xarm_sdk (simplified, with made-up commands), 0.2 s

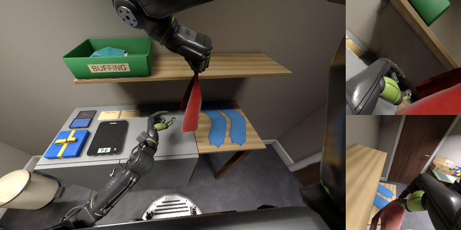R 442 -115 1204, 23 -30 -93, -33 -92 22, 0, tips 15 40 125, 17 50 125, 6 45 63, -10 43 56, -22 42 51. L 441 -17 991, 56 -83 -8, -83 -56 0, 18, tips 15 -24 124, 15 -70 126, 6 -43 75, -10 -40 66, -21 -39 60. Base. Camera 100 -5 1379, 67 -5 -74, -8 -100 0
right.set_servo_cartesian([442.2, -114.8, 1203.9, 166.9, -17.8, -15.4])
right.set_gripper_position(0)
right.move_thumb(14.8, 39.7, 125.0)
right.move_index(16.8, 50.4, 125.3)
right.move_middle(6.4, 45.1, 62.6)
right.move_ring(-10.1, 43.3, 55.8)
right.move_little(-21.8, 41.9, 50.9)
left.set_servo_cartesian([441.4, -17.3, 991.4, -177.7, -85.4, -58.2])
left.set_gripper_position(159)
left.move_thumb(15.2, -23.6, 123.9)
left.move_index(15.1, -69.8, 125.8)
left.move_middle(6.4, -43.4, 74.7)
left.move_ring(-9.8, -40.1, 66.3)
left.move_little(-21.3, -38.9, 59.6)
base.move(0.0, 0.0, 0.0)

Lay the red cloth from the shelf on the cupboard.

right.set_servo_cartesian([442.1, -114.7, 1204.0, 166.9, -17.8, -15.4])
right.set_gripper_position(1)
right.move_thumb(16.5, 54.7, 119.7)
right.move_index(19.3, 37.9, 120.6)
right.move_middle(6.4, 44.8, 63.2)
right.move_ring(-10.2, 43.6, 55.6)
right.move_little(-21.3, 41.2, 51.1)
left.set_servo_cartesian([448.0, -27.2, 992.1, -174.2, -85.7, -61.8])
left.set_gripper_position(160)
left.move_thumb(15.2, -23.5, 123.9)
left.move_index(15.0, -68.9, 125.3)
left.move_middle(6.8, -43.3, 74.0)
left.move_ring(-9.9, -40.1, 65.9)
left.move_little(-21.1, -38.9, 59.7)
base.move(0.0, 0.1, 0.0)
